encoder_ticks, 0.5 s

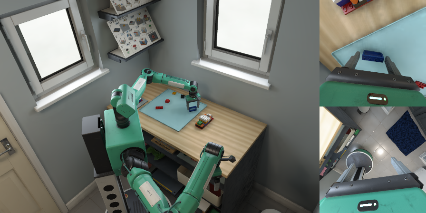R joints 133 71 -115 120 -70 98 -133, 448 -366 271, 0 0 -100, 0 -100 0, 110. L joints 97 62 -112 84 95 -75 -67, 614 486 42, -1 0 -100, -100 -4 1, 77. Torso joints 612. Base. Camera 123 -1094 1374, 11 78 -62, 98 -20 -8
3563,2859,743,3418,1247,3158,540,110,3154,2754,770,3009,3130,1193,1288,77,612,0,0,2048

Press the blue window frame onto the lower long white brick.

3563,2859,743,3418,1247,3158,541,110,3151,2755,770,3011,3126,1200,1289,51,612,0,0,2048
